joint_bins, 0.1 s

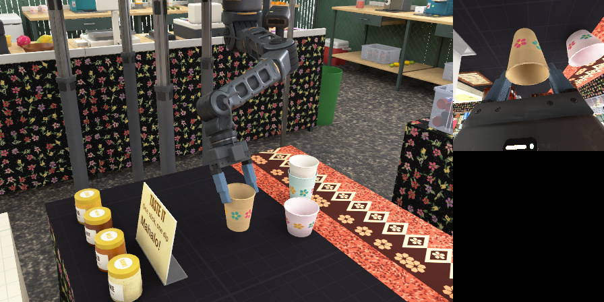R joints 54 91 103 62 114 73 96, 491 -757 139, 39 -32 -86, 62 79 -2, 75. Torso joints 258. Camera 697 -1639 658, -24 88 -41, 96 27 1

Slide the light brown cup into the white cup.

116 133 127 145 127 131 124 200 128
